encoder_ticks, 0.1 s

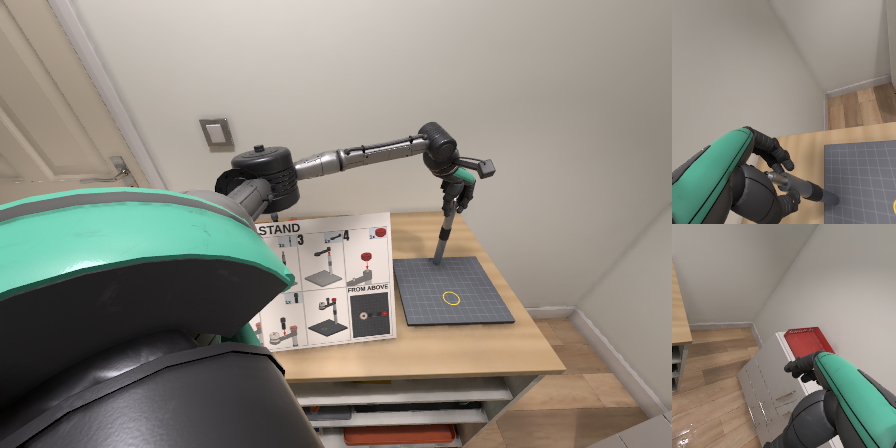R joints 31 95 -1 132 87 -80 43, 386 -299 388, 0 0 -100, 100 0 0, 96, tips 15 -12 123, 21 106 124, 4 106 125, -13 107 122, -28 104 102. L joints 77 54 -72 79 67 -58 22, 629 309 214, -1 0 -100, -100 9 1, 23, tips 16 -27 124, 24 -65 125, 7 -65 125, -10 -42 56, -22 -41 51. Torso joints 322. Base. Head 52 36. Camera 77 68 592, 47 63 -61, 78 -62 -4
2405,3123,2032,3554,3034,1142,2537,96,15,-12,123,21,106,124,4,106,125,-13,107,122,-28,104,102,2921,2657,1230,2947,2809,1384,2294,23,16,-27,124,24,-65,125,7,-65,125,-10,-42,56,-22,-41,51,322,0,0,2048,2635,2457

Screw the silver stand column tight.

2405,3123,2032,3553,3034,1142,2537,96,15,-12,123,21,106,124,4,106,125,-13,107,122,-28,104,102,2936,2609,1209,2972,2614,1233,2693,23,16,-29,124,24,-65,125,7,-65,125,-10,-42,58,-22,-41,52,322,0,0,2048,2635,2457
